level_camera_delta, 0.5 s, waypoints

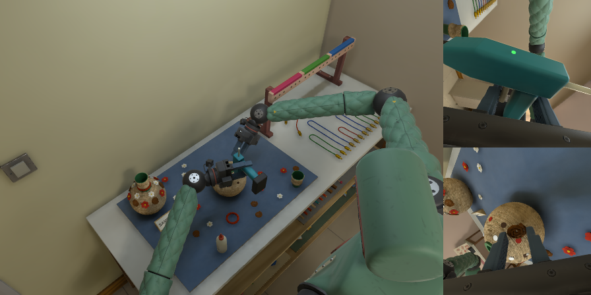R 27 1167 984, -49 72 -48, 66 67 33, 31. L 65 1022 794, 96 0 27, 0 -100 -2, 46. Base. Camera 2083, -3 75 66, 100 4 0

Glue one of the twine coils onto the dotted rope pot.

R552492462485508526499 L500500500500500499499 B500500500
